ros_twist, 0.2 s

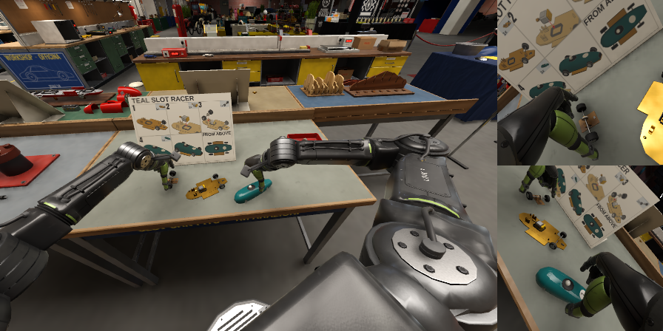R 436 -265 64, -1 0 -100, 100 5 -1, 49, tips 15 3 125, 15 90 125, 6 43 74, -10 40 66, -21 39 60. L 654 2 33, 0 2 -100, -92 39 0, 72, tips 15 12 123, 15 -105 124, 6 -43 74, -10 -40 66, -22 -39 59. Base. Head -30 43. Camera 95 -44 529, 63 -37 -69, -50 -86 0

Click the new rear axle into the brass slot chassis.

right_twist: {linear: {x: 0.000, y: 0.000, z: 0.000}, angular: {x: 0.00, y: 0.00, z: 0.00}}
right_gripper: {position: 0.049}
right_thumb: {thumb_x: 0.000, thumb_y: 0.000, thumb_z: 0.000}
right_index: {index_x: 0.000, index_y: 0.000, index_z: 0.000}
right_middle: {middle_x: 0.000, middle_y: 0.000, middle_z: 0.000}
right_ring: {ring_x: 0.000, ring_y: 0.000, ring_z: 0.000}
right_little: {little_x: 0.000, little_y: 0.000, little_z: 0.000}
left_twist: {linear: {x: -0.002, y: -0.002, z: -0.037}, angular: {x: 0.00, y: 0.00, z: 0.00}}
left_gripper: {position: 0.071}
left_thumb: {thumb_x: 0.000, thumb_y: 0.000, thumb_z: 0.000}
left_index: {index_x: 0.000, index_y: 0.000, index_z: 0.000}
left_middle: {middle_x: 0.000, middle_y: 0.000, middle_z: 0.000}
left_ring: {ring_x: 0.000, ring_y: 0.000, ring_z: 0.000}
left_little: {little_x: 0.000, little_y: 0.000, little_z: 0.000}
cmd_vel: {linear: {x: 0.000, y: 0.000}, angular: {z: 0.00}}
head: {pan: 0.00, tilt: 0.00}
